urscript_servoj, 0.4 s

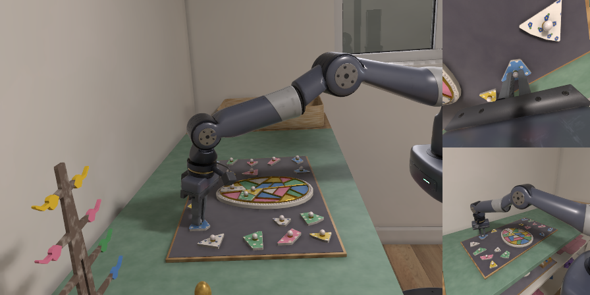R joints -17 83 18 -6 71 -142, 747 189 31, 16 -6 -99, 34 94 0, 12. Torso joints 478. Base. Camera 582 1128 484, 10 -95 -28, -99 -8 -8
servoj([-0.2997, 1.4465, 0.3221, -0.1090, 1.2393, -2.4717])
rq_move(228)
set_torso([0.478])
set_base([0.000, 0.000, 0.0000])

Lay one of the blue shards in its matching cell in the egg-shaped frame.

servoj([-0.2986, 1.4238, 0.3518, -0.1080, 1.2309, -2.4589])
rq_move(255)
